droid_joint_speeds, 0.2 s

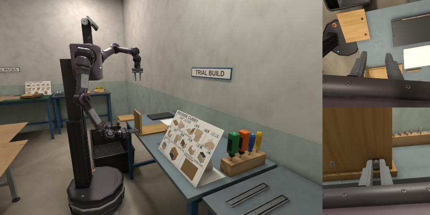R joints -8 15 -44 45 50 46 46, 404 -192 40, 97 25 0, 25 -97 0, 12. L joints 133 55 -130 112 -79 20 51, 445 287 419, 0 0 -100, 100 0 0, 36. Torso joints 928. Base. Camera 402 -1482 556, 16 96 -24, 99 -16 0

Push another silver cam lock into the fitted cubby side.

[0.07, -0.07, 0.04, -0.10, -0.03, 0.06, -0.02, 1.00, 0.00, 0.00, 0.00, 0.00, 0.00, 0.00, 0.00, 0.67, 0.000, 0.000, 0.000, 0.00]
